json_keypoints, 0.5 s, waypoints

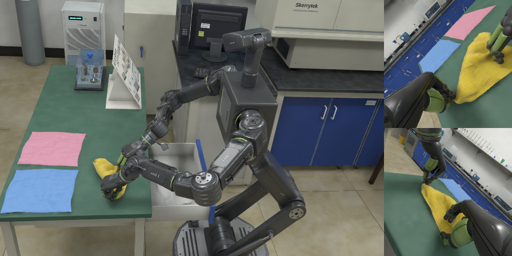R 496 45 821, 23 11 -97, 88 39 25, 29, tips 15 25 125, 24 69 125, 7 69 125, -10 40 66, -21 39 59. L 553 214 826, 0 0 -100, -96 29 0, 0, tips 14 -42 124, 26 -46 124, 7 -47 126, -10 -43 56, -22 -42 51. Base. Camera 486 1371 1918, -15 -82 -55, -99 12 9
{"right": {"points": [468.3, 32.2, 937.0, 474.2, 35.2, 814.7, 517.6, 54.4, 827.1], "thumb": [15.3, 25.2, 124.6], "index": [23.5, 69.0, 125.0], "middle": [6.5, 69.5, 125.2], "ring": [-9.7, 40.1, 65.9], "little": [-21.1, 39.1, 59.5]}, "left": {"points": [552.2, 213.3, 945.7, 543.1, 216.6, 825.6, 562.3, 210.9, 825.7], "thumb": [13.6, -41.5, 124.1], "index": [25.7, -46.2, 124.3], "middle": [6.7, -47.1, 125.6], "ring": [-10.0, -43.2, 55.9], "little": [-21.9, -41.7, 50.7]}, "base": [0.0, 0.0, 0.000]}

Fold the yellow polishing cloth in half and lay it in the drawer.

{"right": {"points": [468.2, 32.6, 935.8, 472.3, 34.8, 813.0, 519.4, 55.7, 826.5], "thumb": [14.6, 21.7, 124.9], "index": [23.6, 69.2, 125.0], "middle": [6.5, 69.7, 125.2], "ring": [-9.7, 40.3, 66.5], "little": [-21.3, 39.1, 60.0]}, "left": {"points": [556.2, 224.5, 945.7, 547.1, 227.8, 825.7, 566.3, 222.1, 825.7], "thumb": [18.5, -70.0, 110.0], "index": [18.3, -33.4, 117.9], "middle": [3.9, -33.0, 116.8], "ring": [-9.9, -42.7, 55.9], "little": [-21.6, -41.6, 50.7]}, "base": [-0.2, 0.0, 0.000]}
